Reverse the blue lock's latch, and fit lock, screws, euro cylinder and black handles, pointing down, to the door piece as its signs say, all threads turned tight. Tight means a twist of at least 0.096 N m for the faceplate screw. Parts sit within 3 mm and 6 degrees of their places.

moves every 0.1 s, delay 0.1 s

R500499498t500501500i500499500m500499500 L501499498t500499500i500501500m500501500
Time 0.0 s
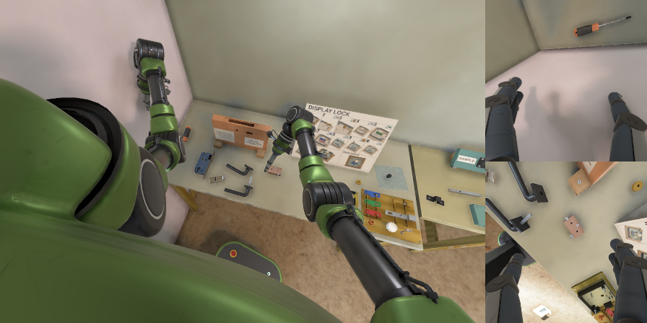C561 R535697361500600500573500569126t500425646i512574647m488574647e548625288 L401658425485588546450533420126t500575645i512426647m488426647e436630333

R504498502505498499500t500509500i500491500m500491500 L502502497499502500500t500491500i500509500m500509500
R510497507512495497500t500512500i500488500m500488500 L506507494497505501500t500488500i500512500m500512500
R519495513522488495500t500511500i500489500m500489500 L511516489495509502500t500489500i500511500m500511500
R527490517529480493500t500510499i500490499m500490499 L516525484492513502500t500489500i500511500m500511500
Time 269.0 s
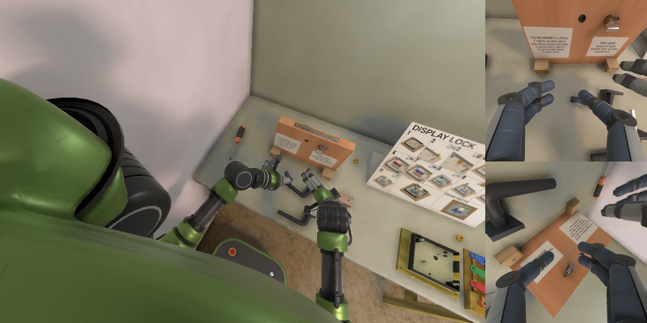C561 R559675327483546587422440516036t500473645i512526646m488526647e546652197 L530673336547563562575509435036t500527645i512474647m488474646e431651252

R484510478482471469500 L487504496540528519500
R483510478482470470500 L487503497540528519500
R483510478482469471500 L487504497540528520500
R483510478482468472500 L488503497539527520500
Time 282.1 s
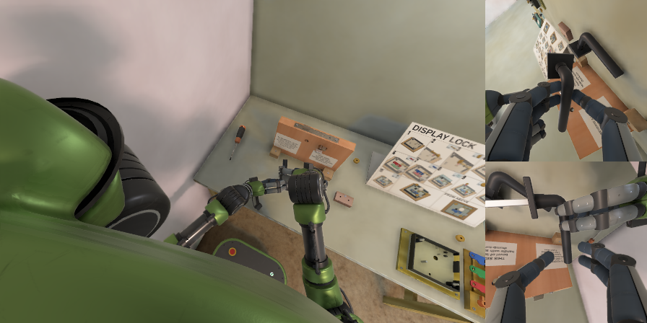C561 R539662330478578559403482487036t500473645i512526646m488526646e548655220 L534679326596511524477577559011t500515644i512487647m488487646e421646245

hold
hold
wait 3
B503499500
Lt500471484m500524488 B511496500
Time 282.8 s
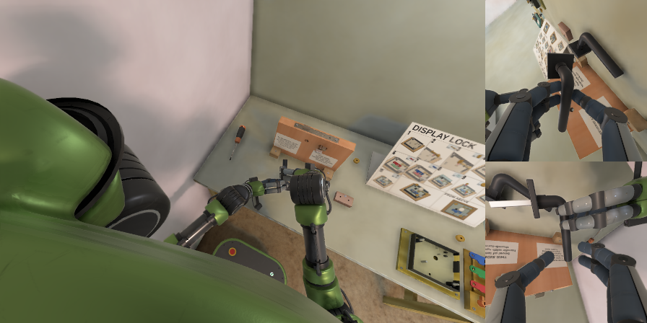C561 R539662329478578558403482487036t500473645i512526646m488526646e548655220 L534679326596511524476577559011t500515644i512487647m488487646e421646245

B518493500
B516494500
L503501502
hold
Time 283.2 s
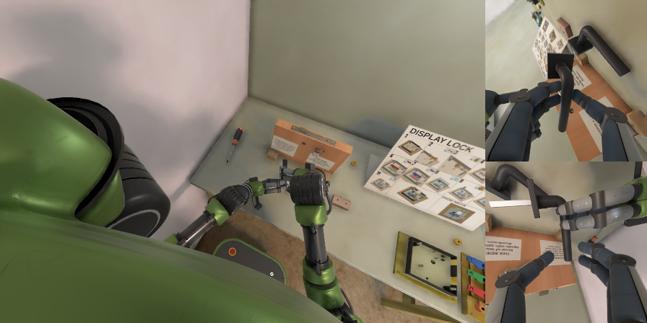C561 R538662329477578558403481487036t500473645i512526646m488526646e547655219 L534679326596511524476577559011t500515644i512487647m488487646e420646244

hold
hold
hold
hold
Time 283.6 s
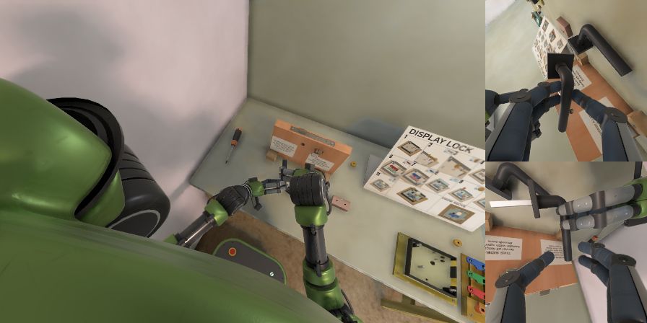C561 R539661329478578559402482487036t500473645i512526646m488526646e549655220 L534679326596510524477577559011t500515644i512487647m488487646e422646246

hold
hold
hold
hold
